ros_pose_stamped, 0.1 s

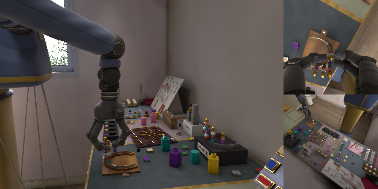R 451 -635 84, -3 -2 -100, -96 -27 4, 17, tips 0 -21 159, 15 19 160, -15 19 160. Camera 384 -1392 393, 24 96 -15, 97 -24 -1
pose: {position: {x: 0.4510, y: -0.6351, z: 0.0838}, orientation: {x: 0.796, y: -0.605, z: -0.008, w: 0.016}}
gripper: {position: 0.0169}
thumb: {thumb_x: 0.0000, thumb_y: -0.0205, thumb_z: 0.1585}
index: {index_x: 0.0152, index_y: 0.0187, index_z: 0.1596}
middle: {middle_x: -0.0152, middle_y: 0.0191, middle_z: 0.1600}

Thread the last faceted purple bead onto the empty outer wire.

pose: {position: {x: 0.4525, y: -0.6276, z: 0.1192}, orientation: {x: 0.804, y: -0.595, z: -0.008, w: 0.016}}
gripper: {position: 0.0185}
thumb: {thumb_x: 0.0000, thumb_y: -0.0212, thumb_z: 0.1585}
index: {index_x: 0.0152, index_y: 0.0198, index_z: 0.1596}
middle: {middle_x: -0.0152, middle_y: 0.0200, middle_z: 0.1600}
